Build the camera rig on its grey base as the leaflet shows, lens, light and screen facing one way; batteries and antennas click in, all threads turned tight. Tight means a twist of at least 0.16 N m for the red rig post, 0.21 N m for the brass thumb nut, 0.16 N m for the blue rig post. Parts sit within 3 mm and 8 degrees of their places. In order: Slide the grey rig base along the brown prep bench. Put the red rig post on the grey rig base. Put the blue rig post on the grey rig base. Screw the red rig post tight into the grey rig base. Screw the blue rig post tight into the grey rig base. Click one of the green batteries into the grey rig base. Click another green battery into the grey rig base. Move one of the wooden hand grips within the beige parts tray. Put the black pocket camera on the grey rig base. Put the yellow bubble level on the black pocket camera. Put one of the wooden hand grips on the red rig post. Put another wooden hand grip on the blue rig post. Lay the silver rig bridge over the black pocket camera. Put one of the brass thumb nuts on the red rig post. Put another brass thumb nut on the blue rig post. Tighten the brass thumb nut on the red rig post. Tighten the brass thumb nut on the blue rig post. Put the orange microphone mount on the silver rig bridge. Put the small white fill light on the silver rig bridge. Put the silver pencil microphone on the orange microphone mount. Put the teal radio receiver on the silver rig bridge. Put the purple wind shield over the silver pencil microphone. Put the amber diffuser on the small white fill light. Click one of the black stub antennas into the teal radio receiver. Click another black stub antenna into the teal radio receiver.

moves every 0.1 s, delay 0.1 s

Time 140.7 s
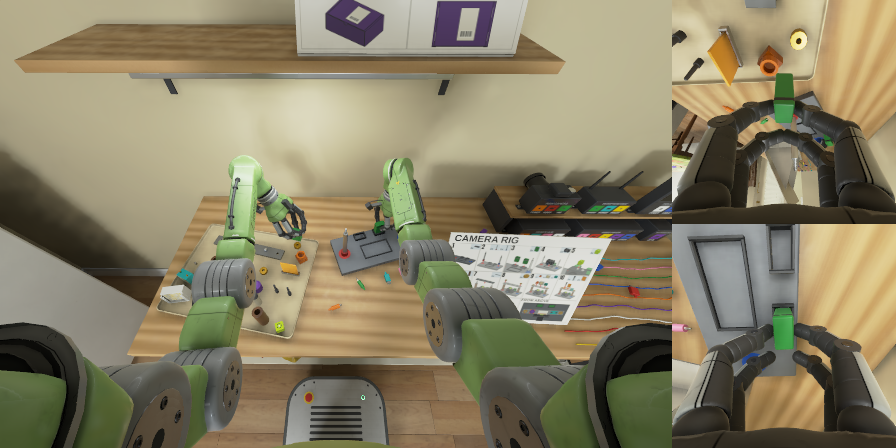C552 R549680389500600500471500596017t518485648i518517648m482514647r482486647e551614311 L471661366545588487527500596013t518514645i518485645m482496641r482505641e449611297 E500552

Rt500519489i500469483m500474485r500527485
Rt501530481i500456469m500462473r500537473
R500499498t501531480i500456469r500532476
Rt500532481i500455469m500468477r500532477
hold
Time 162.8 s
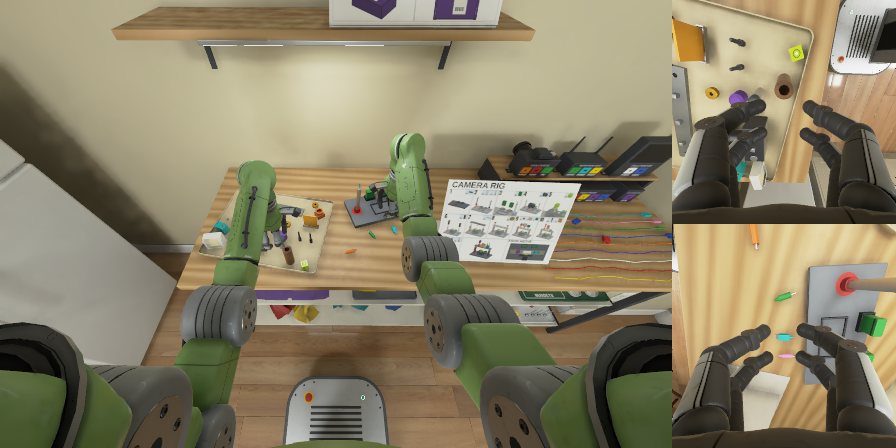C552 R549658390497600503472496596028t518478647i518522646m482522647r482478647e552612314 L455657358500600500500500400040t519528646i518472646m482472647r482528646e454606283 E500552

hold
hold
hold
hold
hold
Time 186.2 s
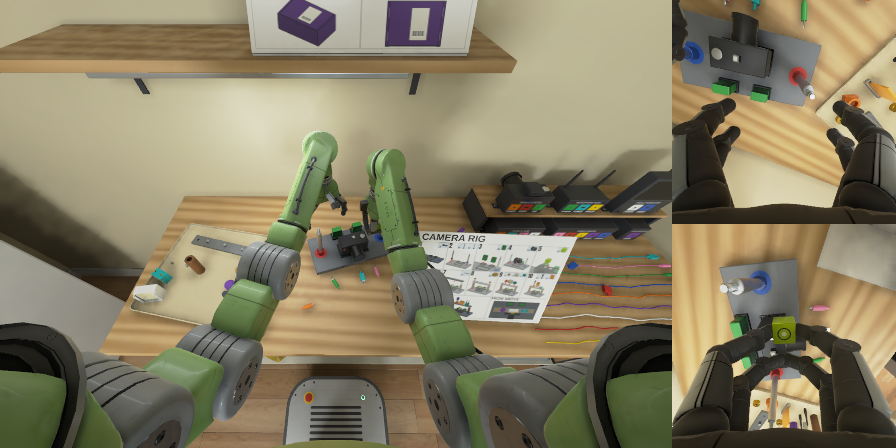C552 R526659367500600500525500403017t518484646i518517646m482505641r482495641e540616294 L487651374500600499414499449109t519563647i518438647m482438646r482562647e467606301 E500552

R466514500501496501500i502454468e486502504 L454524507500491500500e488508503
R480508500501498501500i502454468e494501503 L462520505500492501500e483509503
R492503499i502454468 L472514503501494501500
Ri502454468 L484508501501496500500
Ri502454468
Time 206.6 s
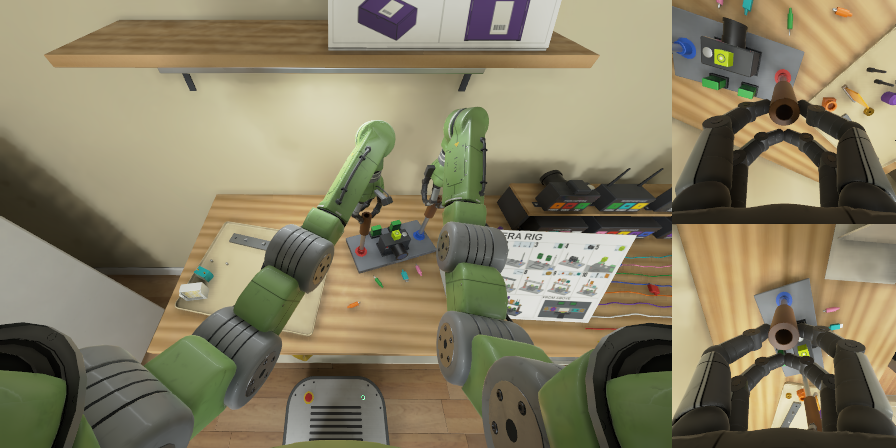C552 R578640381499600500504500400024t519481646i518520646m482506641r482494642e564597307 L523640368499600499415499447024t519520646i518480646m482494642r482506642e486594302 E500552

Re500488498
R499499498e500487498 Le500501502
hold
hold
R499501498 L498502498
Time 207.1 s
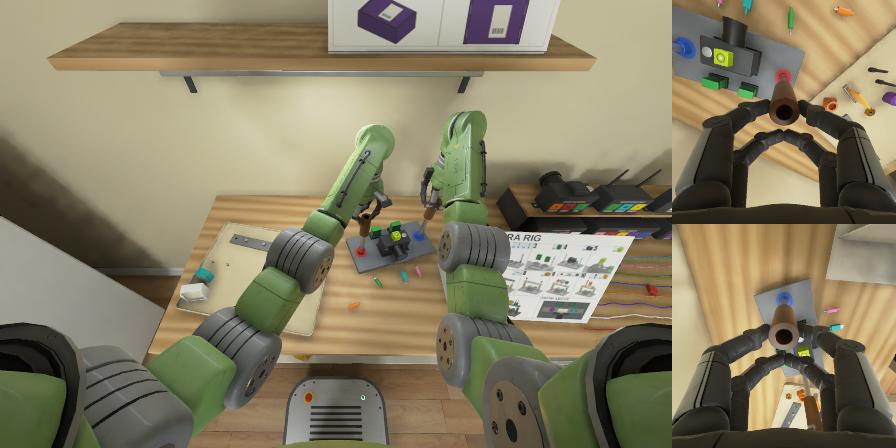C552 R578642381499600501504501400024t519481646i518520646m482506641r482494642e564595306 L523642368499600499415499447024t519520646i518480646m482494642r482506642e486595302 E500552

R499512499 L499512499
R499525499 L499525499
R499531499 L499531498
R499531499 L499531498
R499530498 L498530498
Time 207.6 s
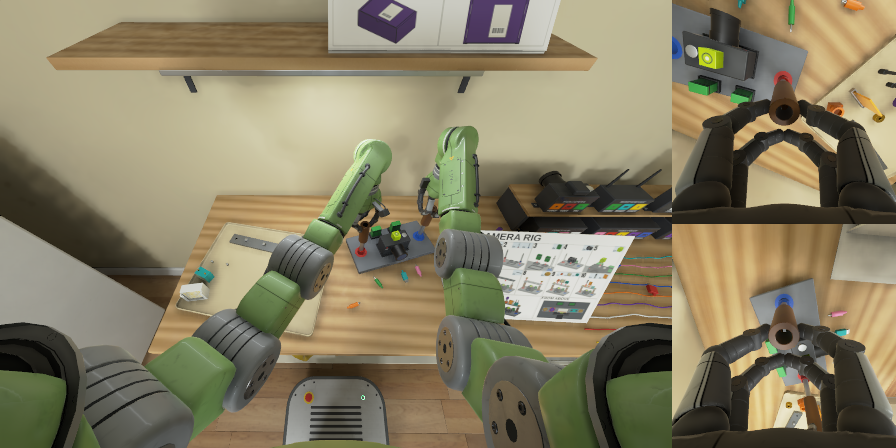C552 R578655381499600500504500400024t519481646i518520646m482506641r482494642e564602306 L523655367498600499415498447024t519520646i518480646m482494642r482506642e486602301 E500552

R498529498 L498529499
R498524498 L499525499
R499518498 L499518498
R499510498 L499509498
L499503498
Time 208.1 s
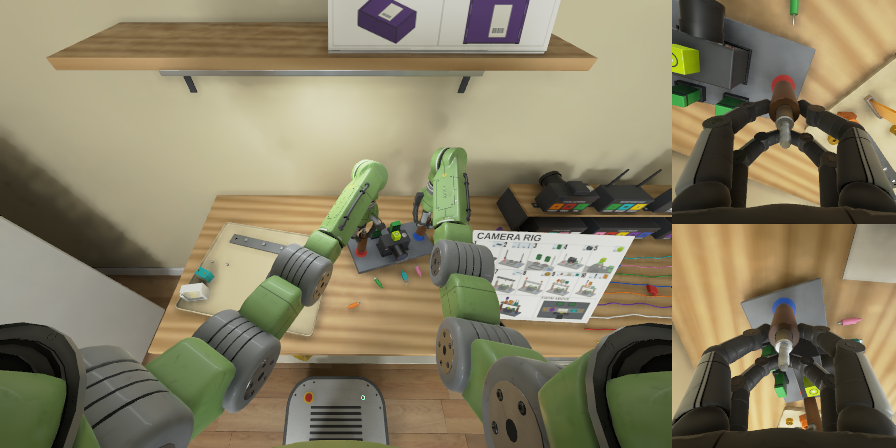C552 R578667381499600500504501400024t519481646i518520646m482506641r482494642e564608305 L523667368499600499415499447024t519520646i518480646m482494642r482506642e485607300 E500552

hold
hold
Rt500514495i500481493m500493497r500507497 L498501499t500485495i500518494m500507497r500493497
R499499499t500505499i500493498m500498499r500502499 L498500498t500495498i500506498m500502499r500498499
Rt500499500i500501500m500501500r500499500 Lt500501500i500499500m500499500r500501500
Rt500499500i500501500m500501500r500499500 Lt500502500m500499500r500501500
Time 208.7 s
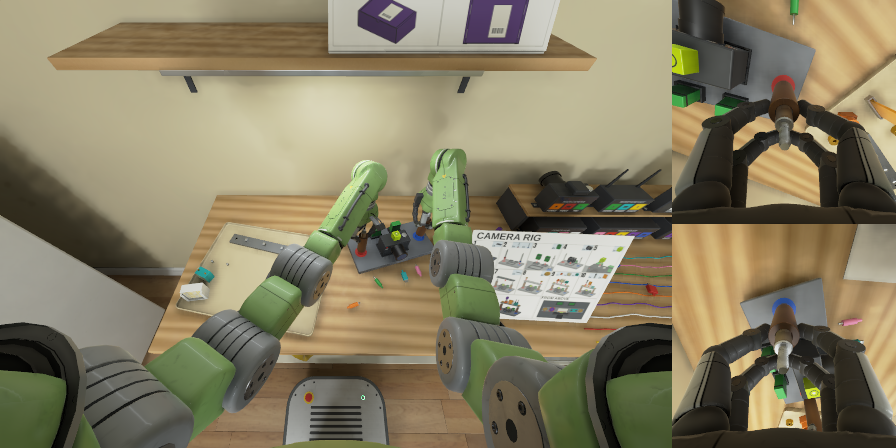C552 R578666382499600501504501400026t519480646i518521646m482507642r482493642e564608305 L523666368499600499415499447026t519520646i518478646m482494642r482507642e485607300 E500552

Rt500498500i500501500m500502500r500498500 L499500499t500502500i500499500m500498500r500502500
Rt500498500i500502500m500502500r500498500 Lt500502500i500499500m500498500r500502500
Rt500494500i500505500m500508501r500492501 Lt500506500i500495500m500492501r500508501
R499494498t500493500i500507500m500515503r500485503 L499494498t500507500i500493500m500484503r500515503
R499472498t500495500i500505500m500516504r500484504 L499472498t500505500i500495500m500484503r500516503
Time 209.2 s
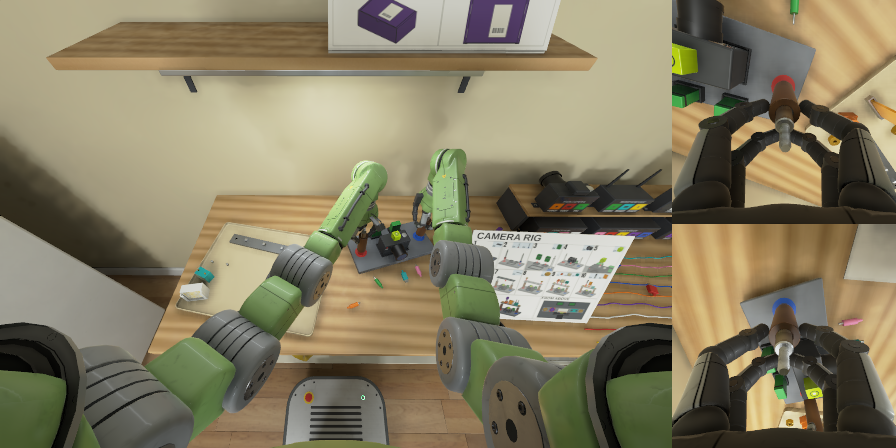C552 R578665381499600500504500400039t519472646i518528647m482517644r482483644e564608305 L523665367499600499415498447039t519528646i518472646m482483644r482517644e485607300 E500552

R498449498i500502500m500513503r500487503 L496452498t500501500i500498500m500487503r500513503
R494440495e500482505 L480459499500496500500e492487503
R490444492500499500500m500504501r500496501e499492505 L462479500500491500500m500496501r500504501e482500500
R488458492500498500500e499495505 L449500502500488500500e475510498
R489472494 L443514503499487500500e472515496
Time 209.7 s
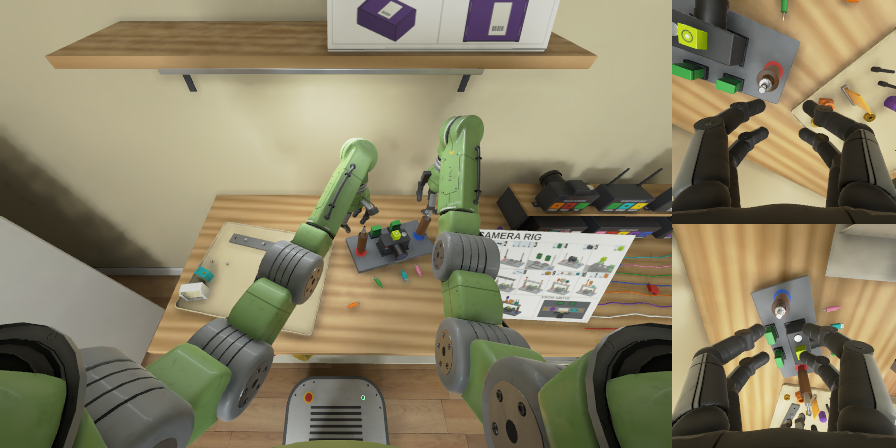C552 R575638379499600502506502400041t519472646i518529647m482527646r482473646e563601306 L506652369499600500424499436040t519528646i518471646m482473646r482527646e478604299 E500552

R493486496499499500500m500501500r500499500 L441521503499486500500
L442522502500486500500
L443522501500486501500
Re498478494 L443521502501486501500
L443521502501486500500
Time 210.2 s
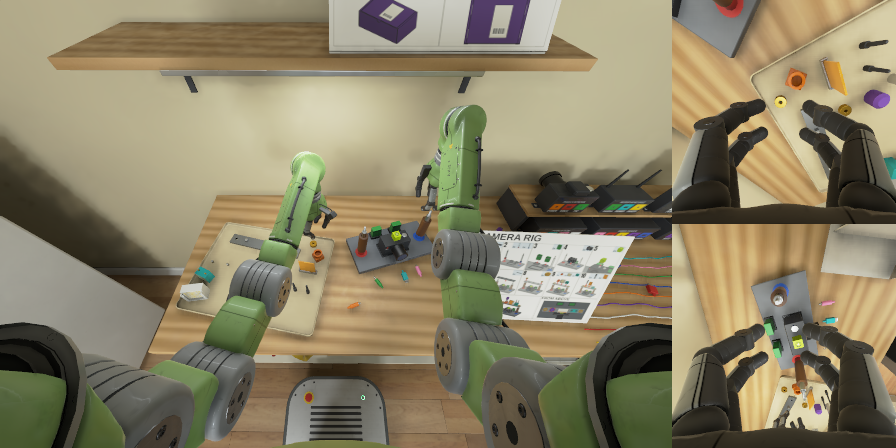C552 R574636378499600501507501400041t519472646i518529647m482528646r482472646e562599306 L474665370499600500443500418040t519528646i518471646m482473646r482527646e463614295 E500552

L442521502500486500500
L442521502500487500500
L443521502501487501500
L444520502501486501500e478510503
L448518502501487501500
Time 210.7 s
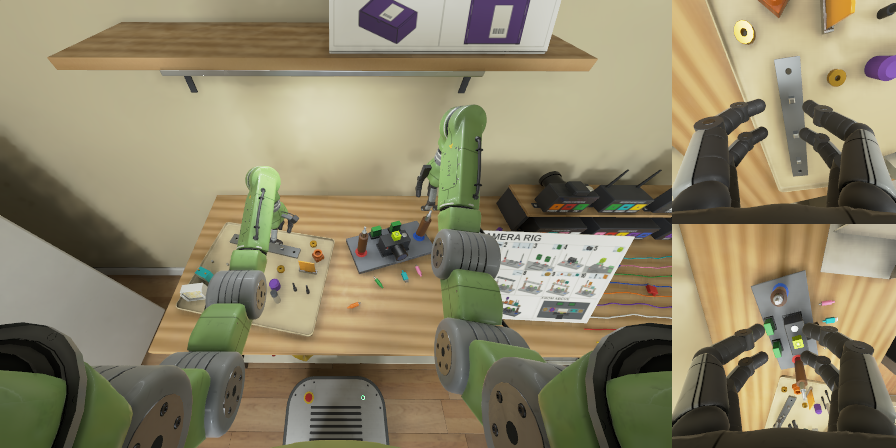C552 R574636378499600501507501400041t519472646i518529647m482528646r482472646e563599306 L446675372500600500464500407040t519528646i518471646m482473646r482527646e450619295 E500552

L460514501501490500500
L473509501501494500500
L487504499500497501500
hold
L501499499
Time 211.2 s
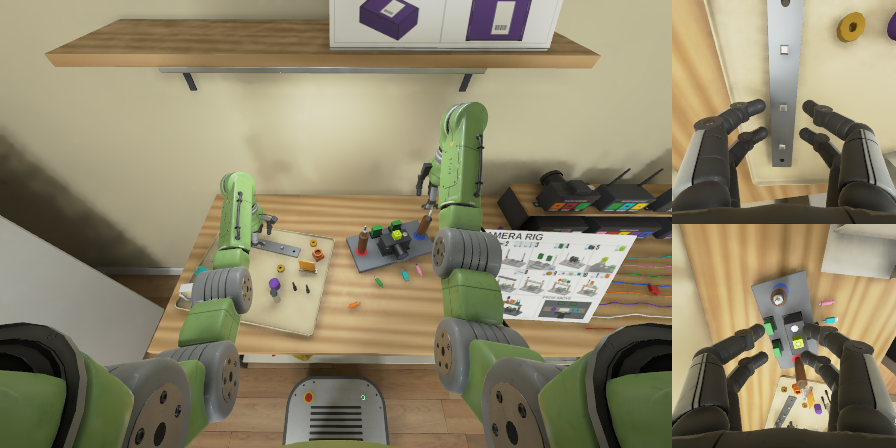C552 R574635378499600501507501400041t519472646i518529647m482528646r482472646e563598306 L433679373500600500475500403040t519528646i518471646m482473646r482527646e445619296 E500552

R500499498
L500501499t500503500i500497500m500496500r500504500
L501511499t500504500i500496500m500495500r500505500
L502521500501500499500
L502522500i500498500
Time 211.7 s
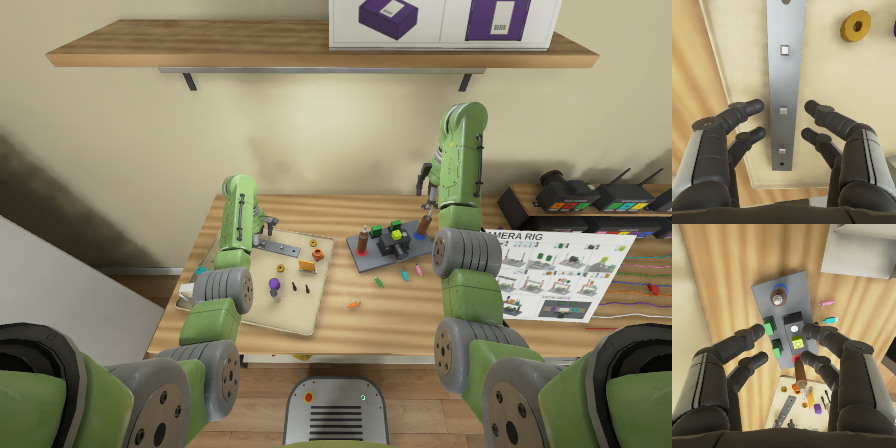C552 R574635378499600501507501400041t519472646i518529647m482528646r482472646e563598306 L434686373500600500475500403047t519531647i518468646m482469646r482532646e445620296 E500552

L501518499
L500509498
L500502498
L500499499
hold
hold
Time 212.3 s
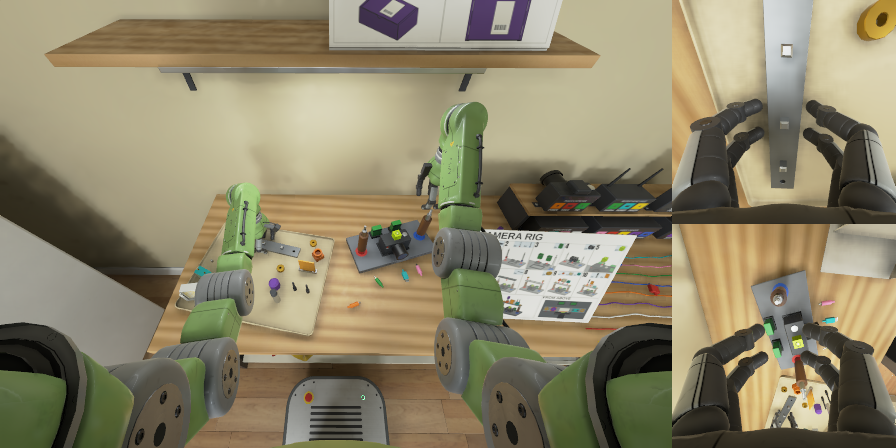C552 R574635378499600501507501400041t519472646i518529647m482528646r482472646e562598306 L434690373500600501475501403048t519532646i518468646m482468646r482532646e445622296 E500552

hold
L501499499
hold
L501499499
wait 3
L499500498
L498501498
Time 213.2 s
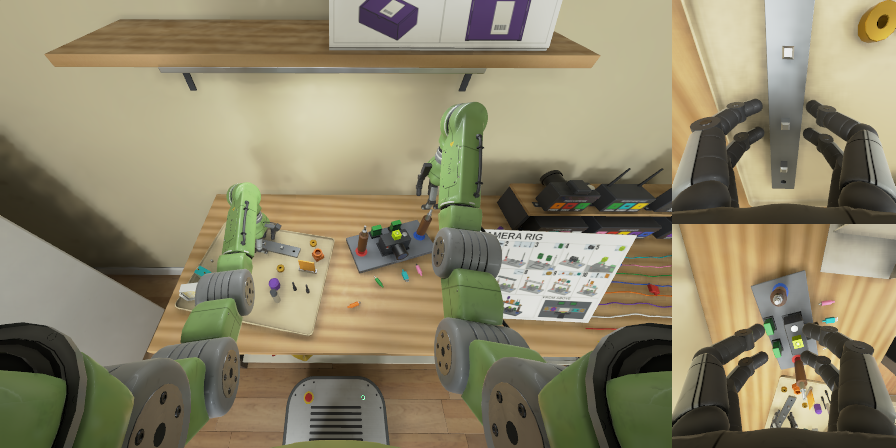C552 R574635378499600501507501400041t519472646i518529647m482528646r482472646e562598306 L434690373500600501475501403048t519532646i518468646m482468646r482532646e445622296 E500552

L498502498
L499503498
L500503498
L500499499
Lr500500501
hold
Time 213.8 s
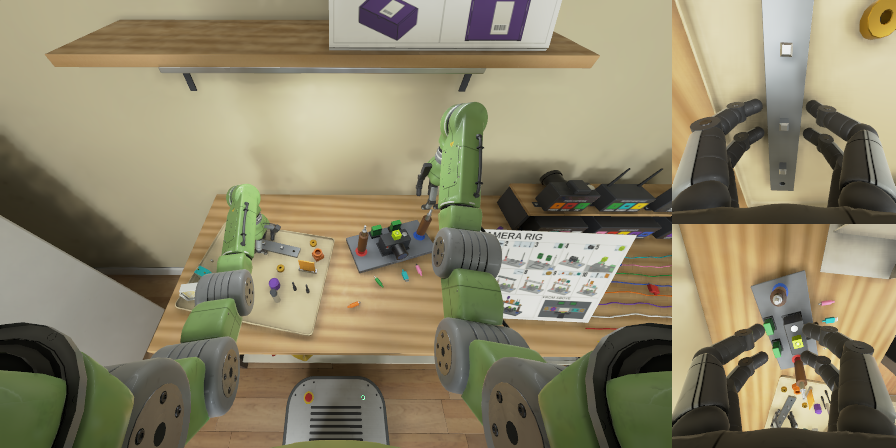C552 R574635378499600501507501400041t519472646i518529647m482528646r482472646e562598306 L434691373500600501475501403048t519532646i518468646m482468646r482532646e445622296 E500552

hold
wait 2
Lr500499500
Lt500495500i500505500m500504500r500495500
L500501499
Lt500495500r500495500
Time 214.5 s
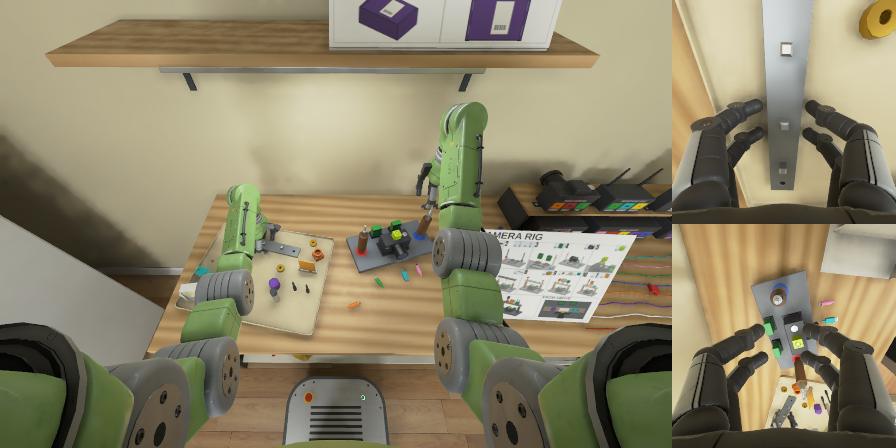C552 R574635378499600501507501400041t519472646i518529647m482528646r482472646e562598306 L434691373500600500475500403040t519528646i518472646m482471646r482530647e445622296 E500552

Lt500495500i500505500m500504500r500495500
Li500505500m500504500r500495500
Lt500501500i500499500r500495500
Lt500493498i500509498m500508498r500492498
L500497498t500480492i500528489m500527490r500473490
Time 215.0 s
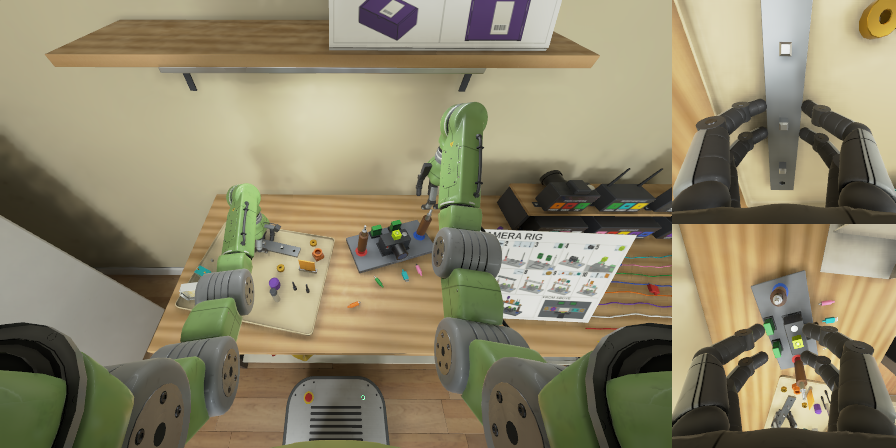C552 R574635378499600501507501400041t519472646i518529647m482528646r482472646e562598306 L434691373500600500475500403036t519526646i518473646m482474646r482526646e445622296 E500552

L504480498500498500500t500468485i500544477m500542479r500458478
L511460499500495500500t500466483i500547473m500545475r500455474
L527460500500489500500i500546475r500456476
L542470499500482500500t500468485i500545475m500543477r500458477
L549477499500479500500t500469485i500544476r500459478
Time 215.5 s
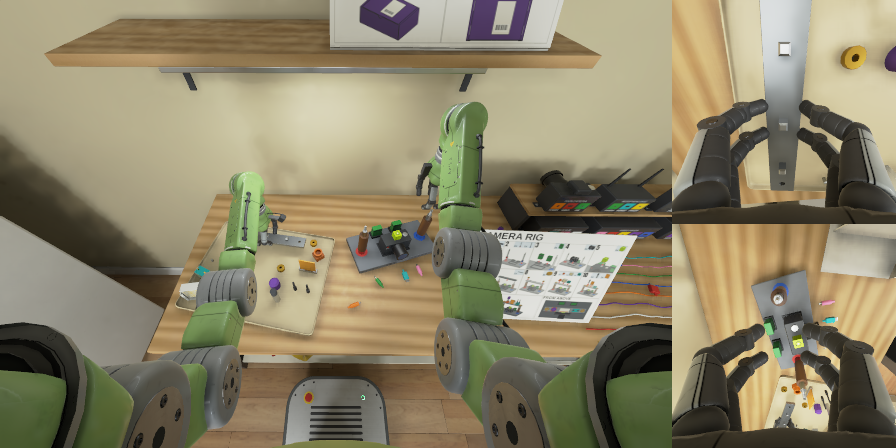C552 R574635378499600501507501400041t519472646i518529647m482528646r482472646e563598305 L445677373500600500491500400033t519524646i518475646m482475646r482524646e450618295 E500552

L550481499500479500500
L547483500500480499500t500470486i500544477m500542478r500459479
L542485499500482499500
L532488499500486499500
L521491499500490499500
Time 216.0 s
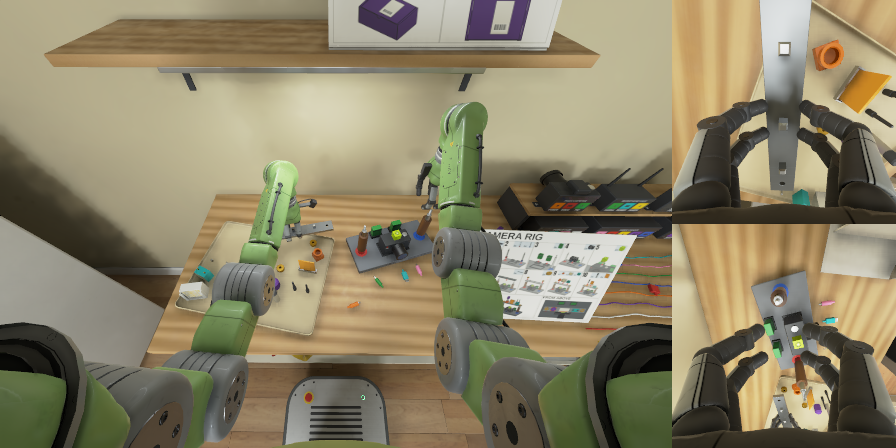C552 R574635378499600501507501400041t519472646i518529647m482528646r482472646e562598305 L468669373500600500526500403033t519524646i518475646m482475646r482524646e459612295 E500552

L510494499
L503497499500499500500
hold
hold
L499499498
hold
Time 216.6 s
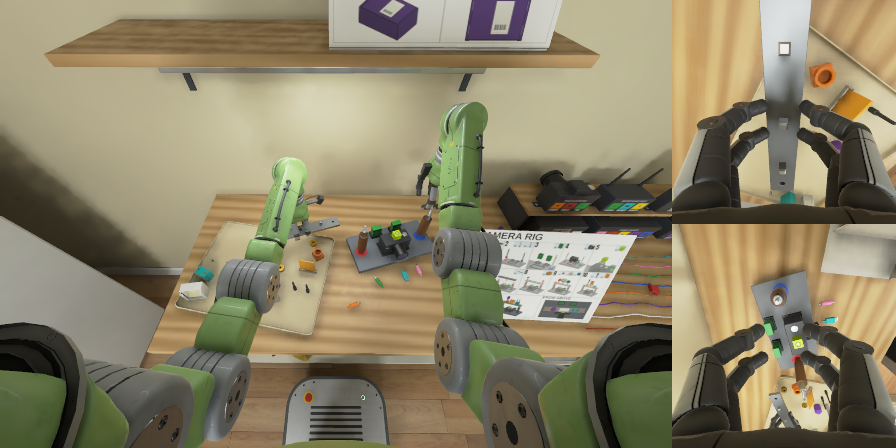C552 R574635378499600501507501400041t519472646i518529647m482528646r482472646e562598305 L471668373500600500530500405033t519524646i518475646m482475646r482524646e460611296 E500552

Li500543477m500541478r500460479 B500496500
B501486499
B501472498
B501460498
B501455498
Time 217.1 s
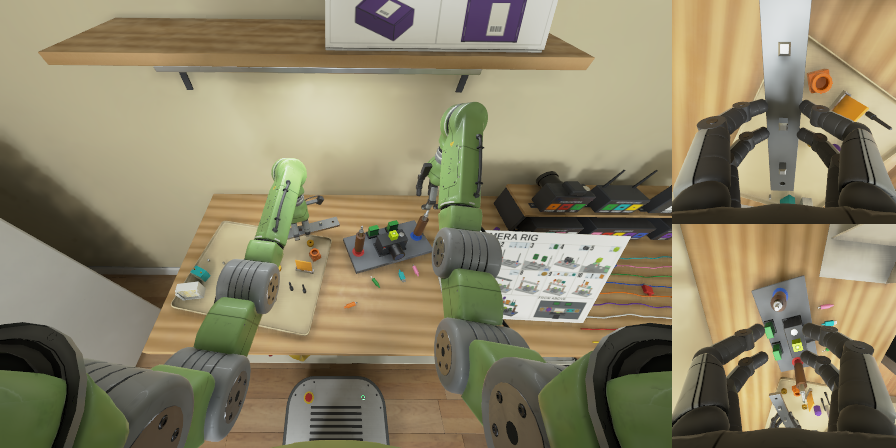C552 R576634378500600501507501400041t519472646i518529647m482528646r482472646e566598305 L473668373501600500530500405033t519524646i518475646m482475646r482524646e464611296 E500552

B502456498
B501464498
B501478499
hold
hold
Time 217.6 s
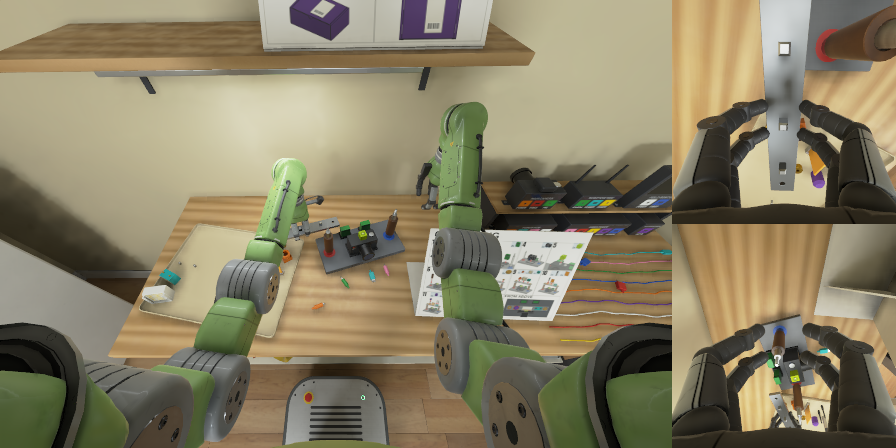C552 R572636378498600501507501400041t519472646i518529647m482528646r482472646e557598305 L468668373499600500530500405033t519524646i518475646m482475646r482524646e455611296 E500552

hold
hold
hold
L507497499
hold
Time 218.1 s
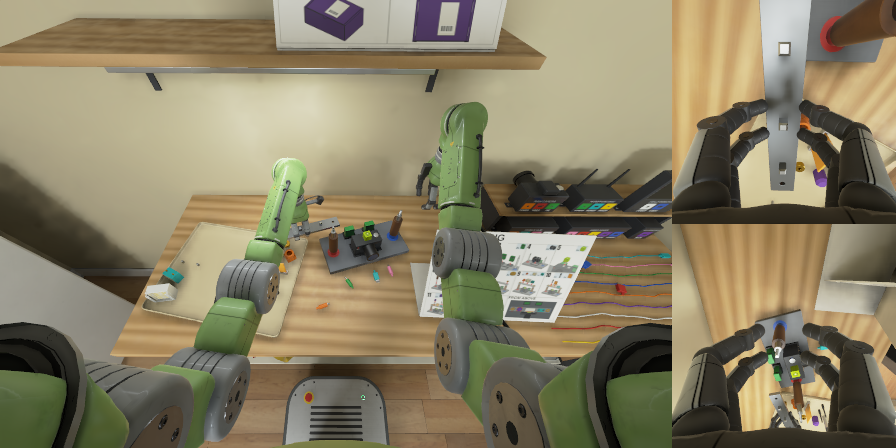C552 R574635378499600501507501400041t519472646i518529647m482528646r482472646e563598305 L471668373500600500530500405033t519524646i518475646m482475646r482524646e460611296 E500552

hold
hold
hold
L513479498
L530460498
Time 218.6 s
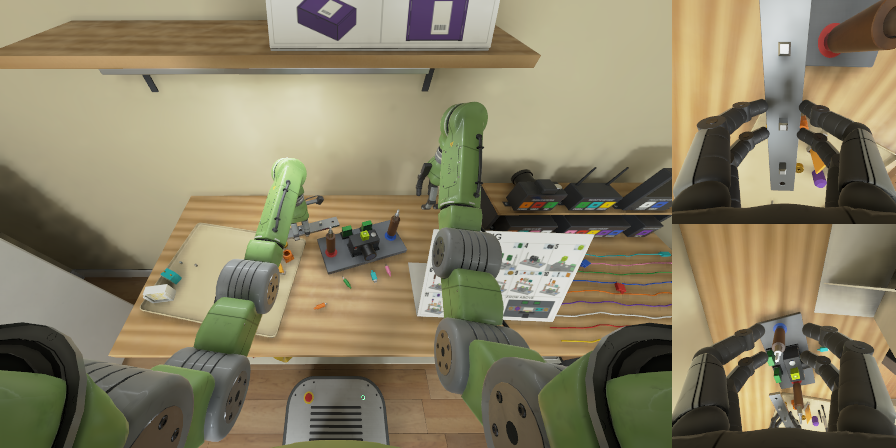C552 R574635378499600501507501400041t519472646i518529647m482528646r482472646e563598305 L474665373500600500530500405033t519524646i518475646m482475646r482524646e462609296 E500552

L538452498
L539455497
L543462498
L547472498
L551484498
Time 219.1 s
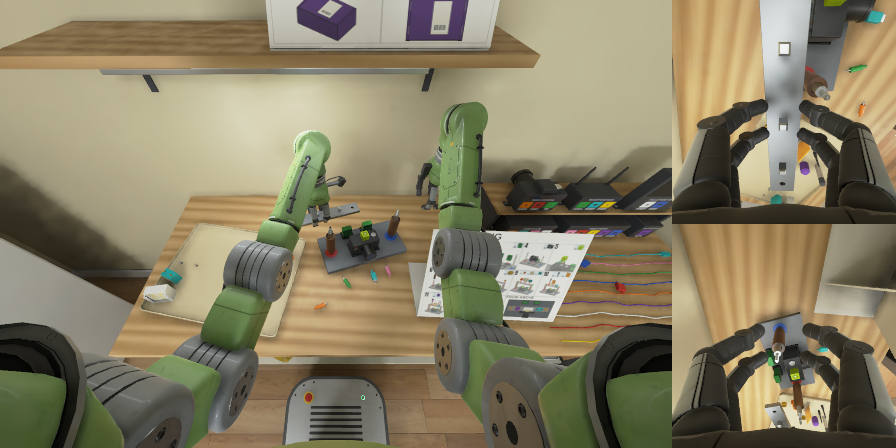C552 R574635378499600501507501400041t519472646i518529647m482528646r482472646e562598306 L496644373499600500530500405033t519524646i518475646m482475646r482524646e472595300 E500552

Re500499502 L554493498501501499500e528491509
L553500497
L548504497501500499500
L537504497
L524504497
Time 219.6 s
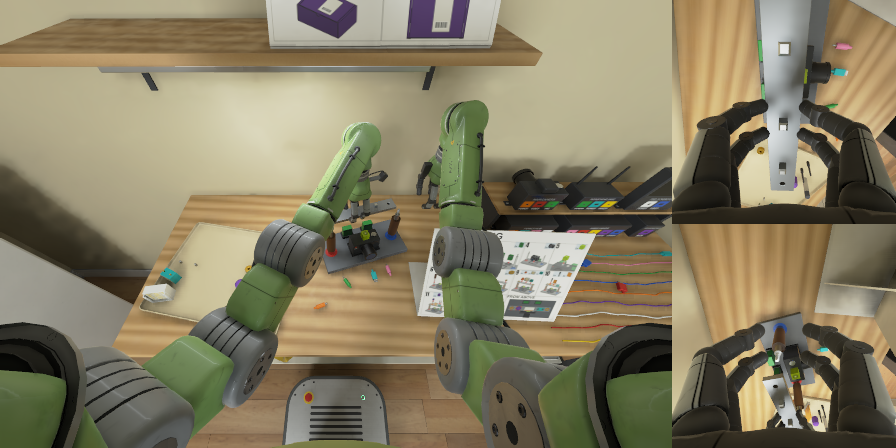C552 R574634378499600501507501400041t519472646i518529647m482528646r482472646e562597305 L522644372500600501529501404033t519524646i518475646m482475646r482524646e485589303 E500552

L510501498
L501499499
Lm500542477
hold
hold
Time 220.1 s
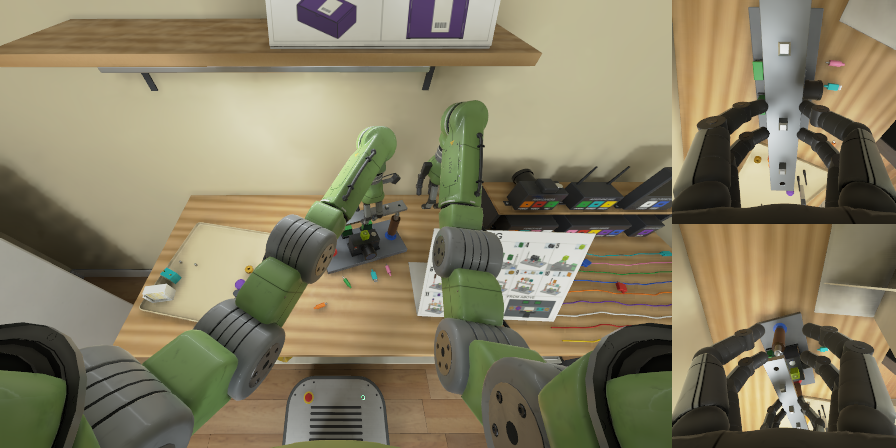C552 R574634378499600501507501400041t519472646i518529647m482528646r482472646e562597305 L526645372500600501529501404033t519524646i518475646m482475646r482524646e487589303 E500552

hold
L500499498
L500501498501500500500
L500503498
L499504498
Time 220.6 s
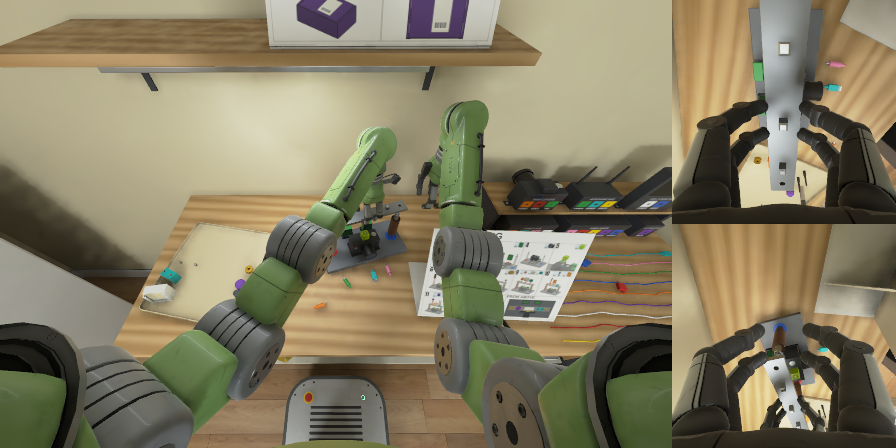C552 R574634378499600501507501400041t519472646i518529647m482528646r482472646e562597305 L526646372500600502529502404033t519524646i518475646m482475646r482524646e487590303 E500552

L499504499
L499504499
L499504498
L498504498
L498504498
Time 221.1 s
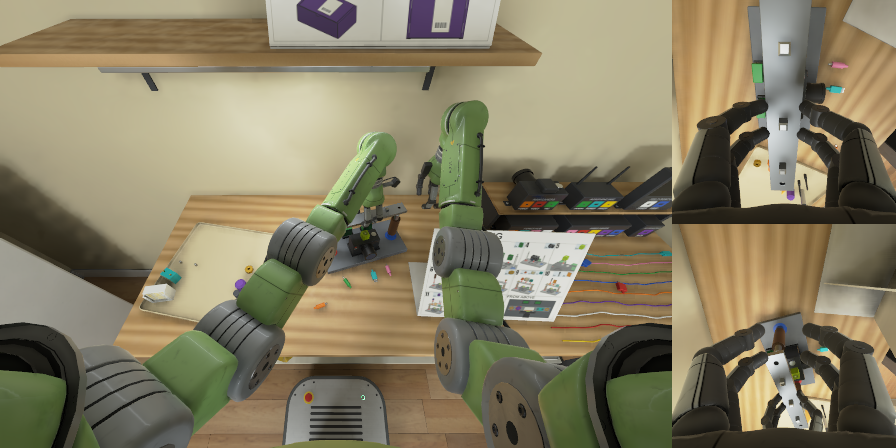C552 R574634378499600501507501400041t519472646i518529647m482528646r482472646e562597305 L526649372500600502529502404033t519524646i518475646m482475646r482524646e487591303 E500552

L499503498
L499503498
L499503498
L498504498t499470487i501544476m501542477r501460479
L499504499
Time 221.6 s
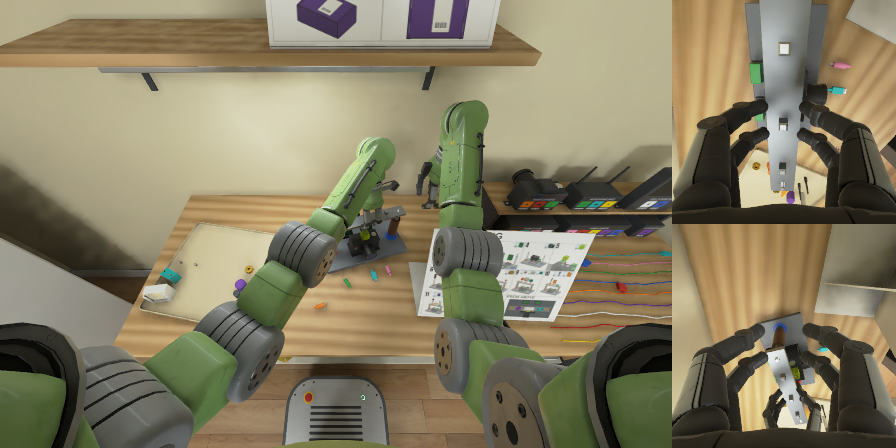C552 R574634378499600501507501400041t519472646i518529647m482528646r482472646e562597305 L526652372500600502529502404033t519524646i518475646m482475646r482524646e487593303 E500552

L499503499
L499501498
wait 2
Lt500477491i500534484m500533485r501469486
L498499498t500492498i500513497m500512497r500488497
Lt500501500i500500501m500500501r500500501
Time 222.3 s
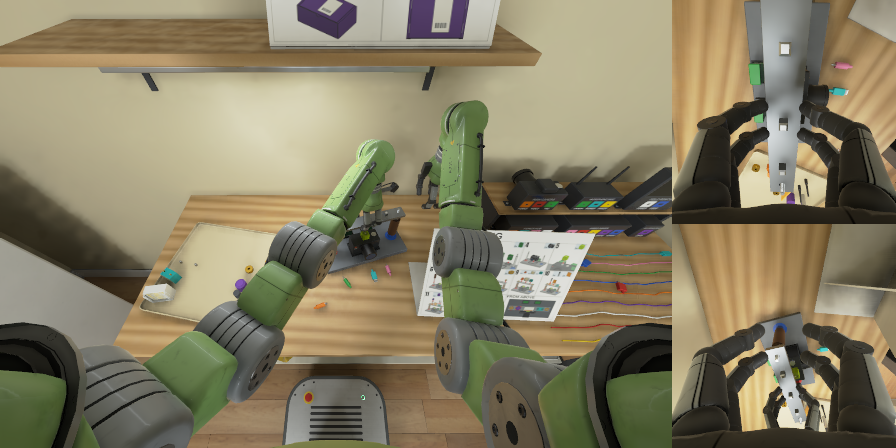C552 R574634378499600501507501400041t519472646i518529647m482528646r482472646e562597305 L526653372500600502529502404035t518525646i518474647m482474646r482525646e487593303 E500552

Lt500501500i500499500m500499500r500501500
L499500498t500501500i500499500m500499500r500501500
L497497497500499500500t500502499i500498499m500499499r500501499
L488482490500493500500t500504500i500496500m500496500r500504500
L477468481500486500500t500505500i500496500m500495500r500505500
L464474471499477500500t500504501m500496501e477503475
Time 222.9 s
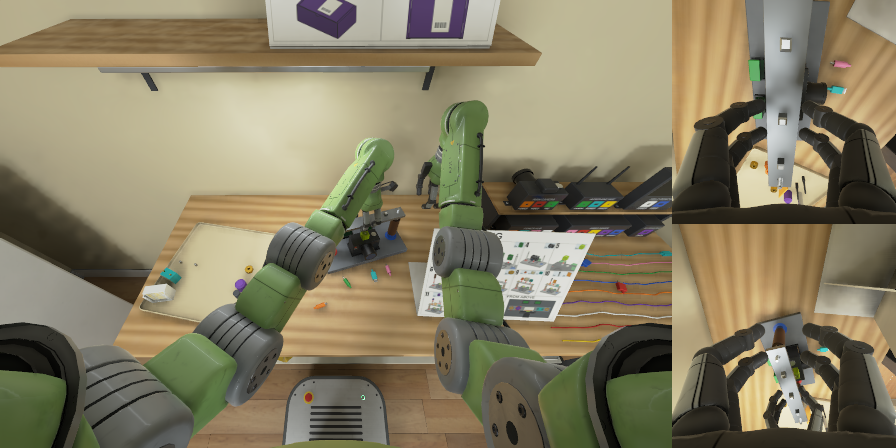C552 R574634378499600501507501400041t519472646i518529647m482528646r482472646e562597305 L521646368500600502539502408044t518530646i518470646m482470646r482529646e484592298 E500552

L454488462499470500500
L450500459499468500500
Re500500502 L451509461498468500500e470517464
L459524468498472500500
L467536474498478500500
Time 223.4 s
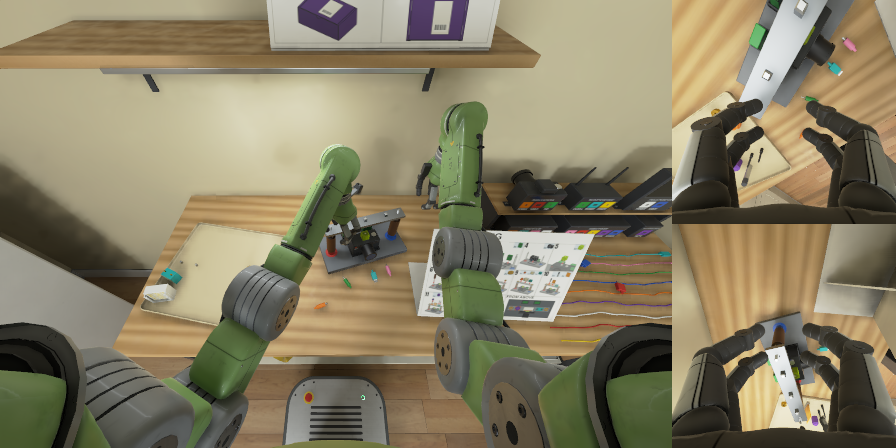C552 R574634378499600501507501400041t519472646i518529647m482528646r482472646e563597306 L498648349501600502582501443048t518532647i518468647m482467647r482531646e468602279 E500552

L476533481498484501500
L484524487499490501500
L492512493499495500500
hold
hold
